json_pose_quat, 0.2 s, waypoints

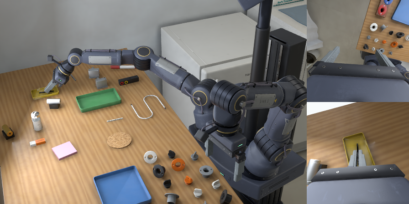R 609 -720 21, 65 -28 -71, -40 -92 0, 5. L 441 348 276, 0 0 -100, 0 -100 0, 110. Base. Camera 1025 972 1065, -42 -71 -57, -85 53 -4
{"right": {"position": [0.609, -0.720, 0.021], "rotation": [0.078, 0.906, -0.186, 0.373], "gripper": 0.005}, "left": {"position": [0.441, 0.348, 0.276], "rotation": [0.000, -1.000, 0.000, 0.001], "gripper": 0.110}, "base": [0.000, 0.000, 0.000]}

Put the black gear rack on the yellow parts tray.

{"right": {"gripper": 0.018}, "left": {"rotation": [0.000, -1.000, 0.000, 0.000]}}
